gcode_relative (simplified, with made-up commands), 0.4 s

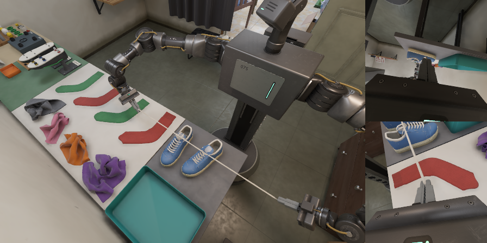R 480 -490 125, 8 71 -70, 99 -11 0, 1. L 425 354 130, 5 -82 -57, 100 6 1, 0. Base. Camera 767 147 920, -41 -39 -83, -65 76 -4

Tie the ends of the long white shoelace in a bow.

T1 G91 G1 X0.0 Y0.0 Z0.0 A0.0 B0.0 C0.0 S0.1
